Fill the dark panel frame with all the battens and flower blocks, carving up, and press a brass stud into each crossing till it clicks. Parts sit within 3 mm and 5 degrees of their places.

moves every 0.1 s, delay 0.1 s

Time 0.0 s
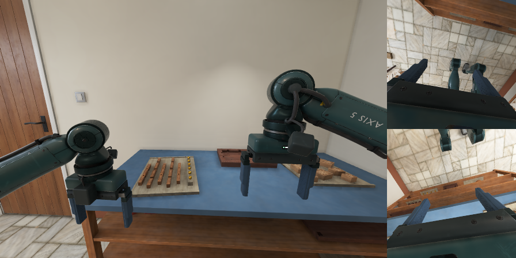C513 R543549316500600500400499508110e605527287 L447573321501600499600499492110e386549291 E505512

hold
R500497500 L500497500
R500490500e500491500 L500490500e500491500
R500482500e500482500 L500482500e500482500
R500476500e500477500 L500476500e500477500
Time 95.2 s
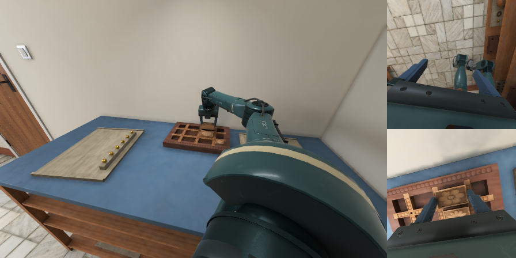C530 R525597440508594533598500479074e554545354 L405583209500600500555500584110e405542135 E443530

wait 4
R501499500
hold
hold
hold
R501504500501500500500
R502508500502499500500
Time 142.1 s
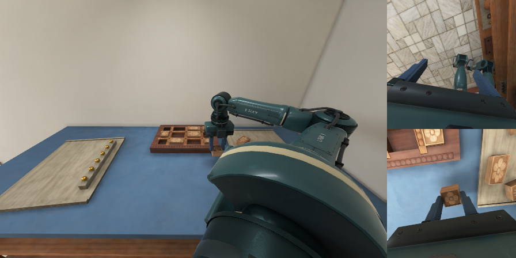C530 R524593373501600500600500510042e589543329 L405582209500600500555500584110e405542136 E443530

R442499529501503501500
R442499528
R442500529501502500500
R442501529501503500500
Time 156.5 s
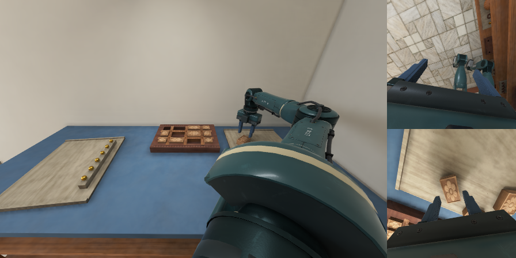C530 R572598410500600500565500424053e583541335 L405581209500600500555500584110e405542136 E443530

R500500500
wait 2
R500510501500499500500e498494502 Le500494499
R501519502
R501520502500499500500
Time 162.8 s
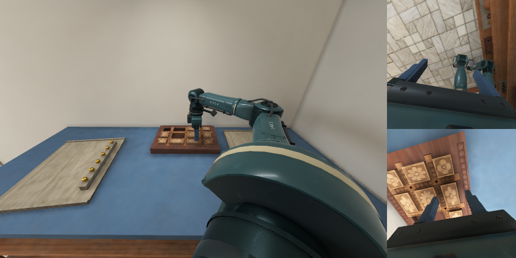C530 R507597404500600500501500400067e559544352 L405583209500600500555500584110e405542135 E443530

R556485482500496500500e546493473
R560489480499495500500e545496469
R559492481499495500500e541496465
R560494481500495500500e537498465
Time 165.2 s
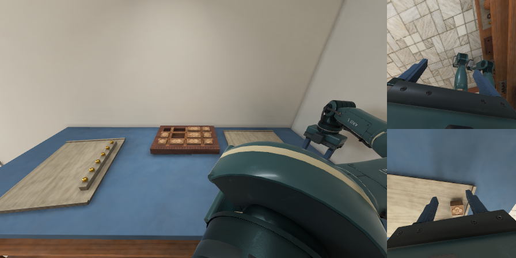C530 R630598364500600500535500406067e604544293 L405584209500600500555500584110e405542135 E443530

hold
B502502500
B511507500
B523515501
B535523501
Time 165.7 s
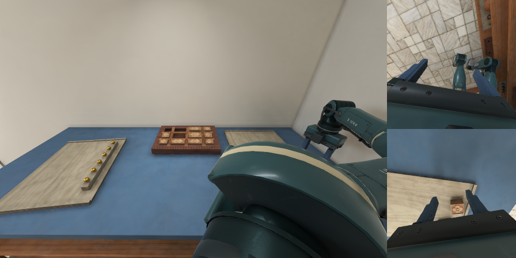C530 R630599364499600500535500406067e603544293 L405583209499600500555500584110e404542135 E443530

B544528501
B549531500
B550532500
B547531501
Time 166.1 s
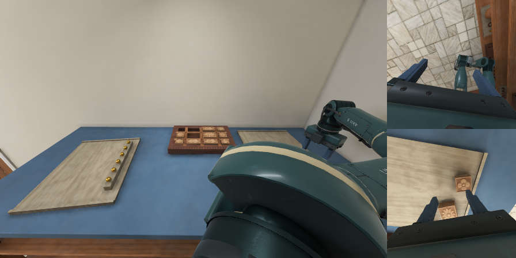C530 R630598364500600500535500406067e607544293 L405583209500600500555500584110e408542135 E443530

B541527501
B533522500
B522514500
B509506500
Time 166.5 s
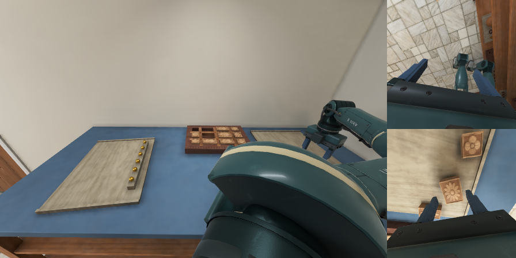C530 R630598364500600500535500406067e606544293 L406584209500600500555500584110e407542135 E443530

hold
hold
hold
hold
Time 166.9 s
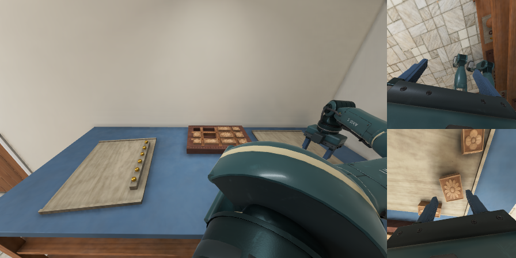C530 R630598364500600500535500406067e604544293 L405583209500600500555500584110e405542135 E443530

hold
hold
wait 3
R502506499
R503513499
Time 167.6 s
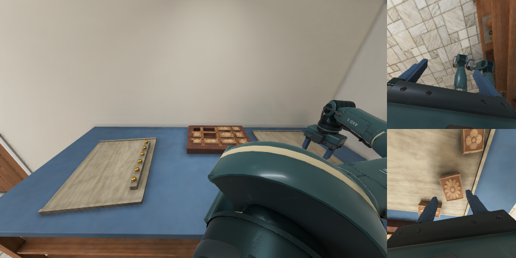C530 R630598364500600500535500406067e604544293 L405584209500600500555500584110e405542135 E443530

R503519499
R501522499
R500518499
R500512500
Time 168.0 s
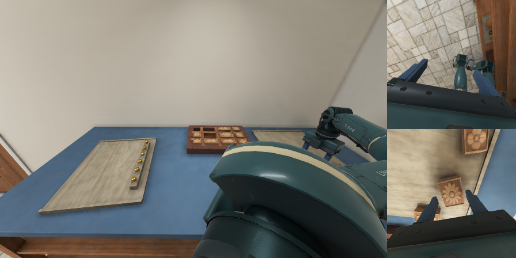C530 R631606364500600500535500406067e604547293 L405584209500600500555500584110e405542135 E443530

R500506500
R500502500
hold
R500500500500501500480
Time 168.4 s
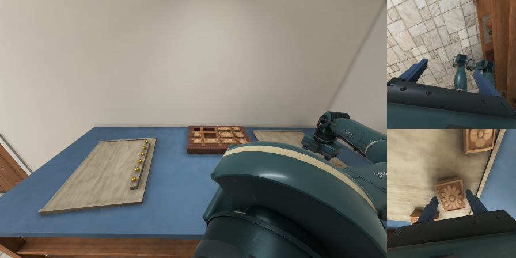C530 R631609364500600500535500406067e604548293 L405584209500600500555500584110e405542135 E443530

R500500500
R500500500500500500500
hold
hold
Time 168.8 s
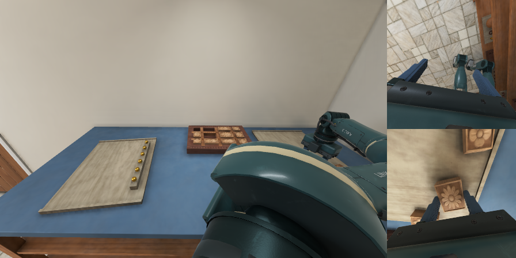C530 R631609364500600500534500406056e604548293 L405584209500600500555500584110e405542135 E443530

hold
R500491500
R500481500
R500473500
R498471501e500490499
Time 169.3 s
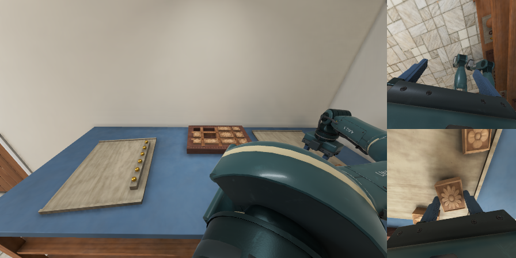C530 R631605364500600500535500406056e604546293 L405583209500600500555500584110e405542135 E443530

R489478506500501500500
R477488513500502500500
R462495522500504500500
R450496528500505500500e497501518
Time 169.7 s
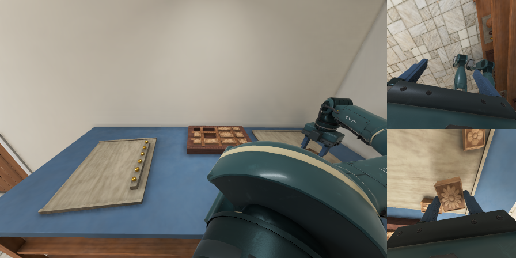C530 R626596366500600500533500406056e604542294 L405583209500600500555500584110e405542135 E443530

R443497531499505500500
R441498532500506500500
R441499532500506500500e490500530
R441498532500506501500e486501536
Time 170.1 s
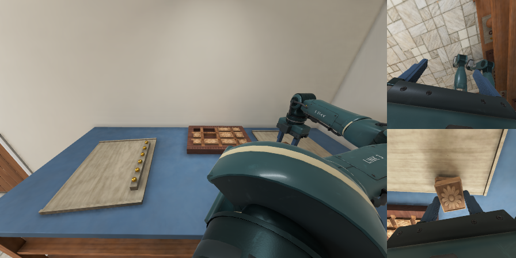C530 R603595379500600500525499403056e602542303 L405584209500600500555500584110e405542135 E443530

R441498533500505501500e483501538
R442499532500505500500e480499538
R442500532500506500500e476501540
R442500532500506500500e472500539
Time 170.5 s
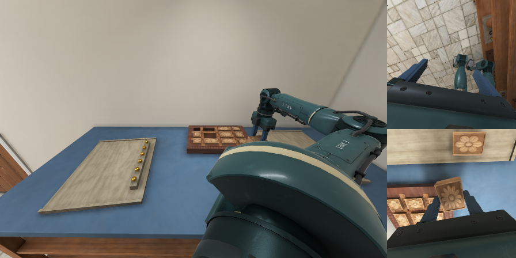C530 R578594393500600499518499402056e595542320 L405583209500600500555500584110e405542135 E443530

R442500532501506500500e468501540
R442500532501506500500e464502539
R442501533501505500500
R443501532500505500500
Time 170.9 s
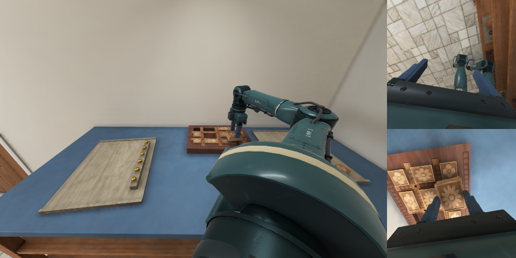C530 R553594407500600500508500400056e581542337 L405583209500600500555500584110e405542135 E443530

R448502528500505500500
R456502524501504500500
R469503518501503500500
R480505511500502500500
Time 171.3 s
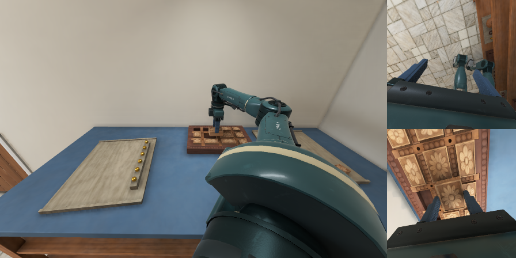C530 R531595419500600499501499400056e562543351 L405583209500600500555500584110e405542135 E443530

R490506506
R497506502
R500505500
R500505500
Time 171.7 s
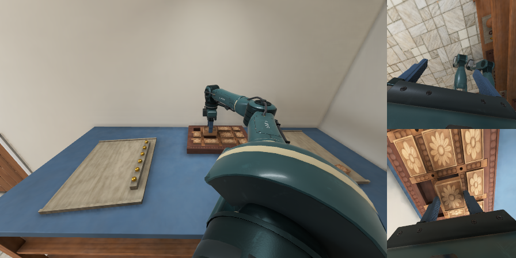C530 R525598423500600499500499400056e555544353 L405583209500600500555500584110e405542135 E443530

R501503500
hold
hold
hold
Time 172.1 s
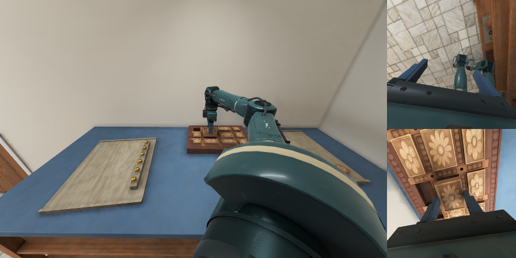C530 R525599423500600499500499400056e555544353 L405583209500600500555500584110e405542135 E443530

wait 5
R500489500
R500480500500500499500
R500483500500500495500
R499492500501501490500
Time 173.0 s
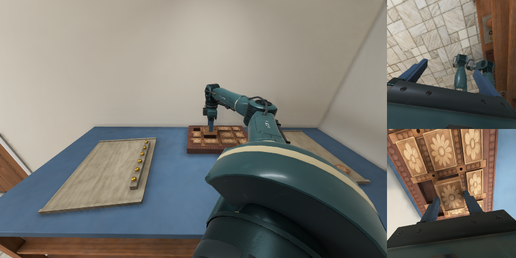C530 R526595423500600500500500400056e555544353 L405583209500600500555500584110e405542135 E443530

R499499501501501486500
R499502501500500486500
R499506500500500491500
R500508500500500495500
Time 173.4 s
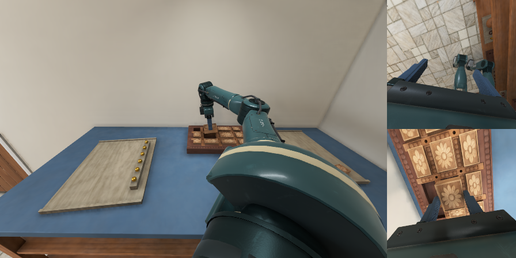C530 R525593423517598500499500400056e549543355 L405583209500600500555500584110e405542135 E443530

R501507500
R500505500
R500505500
R500505500
